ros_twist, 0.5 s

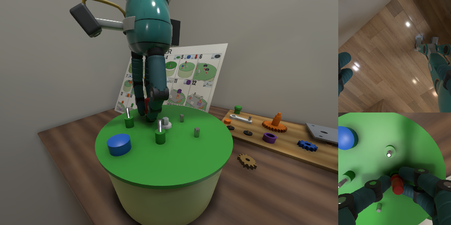R 386 -35 139, 1 4 -100, 98 19 1, 8, tips 0 -12 145, 12 14 146, -12 12 145. L 233 419 302, 1 0 -100, -1 -100 0, 112, tips 0 65 146, 12 -64 147, -12 -64 147. Base. Head -14 24. Camera 198 -22 215, 89 -22 -41, -24 -97 0

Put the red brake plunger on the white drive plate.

right_twist: {linear: {x: -0.001, y: -0.001, z: -0.010}, angular: {x: 0.00, y: 0.00, z: 0.00}}
right_gripper: {position: 0.000}
right_thumb: {thumb_x: 0.000, thumb_y: -0.006, thumb_z: 0.003}
right_index: {index_x: 0.000, index_y: 0.007, index_z: 0.003}
right_middle: {middle_x: 0.000, middle_y: 0.004, middle_z: 0.002}
left_twist: {linear: {x: 0.000, y: 0.000, z: 0.000}, angular: {x: 0.00, y: 0.00, z: 0.00}}
left_gripper: {position: 0.112}
left_thumb: {thumb_x: 0.000, thumb_y: 0.000, thumb_z: 0.000}
left_index: {index_x: 0.000, index_y: 0.000, index_z: 0.000}
left_middle: {middle_x: 0.000, middle_y: 0.000, middle_z: 0.000}
cmd_vel: {linear: {x: 0.000, y: 0.000}, angular: {z: 0.000}}
head: {pan: 0.00, tilt: 0.00}
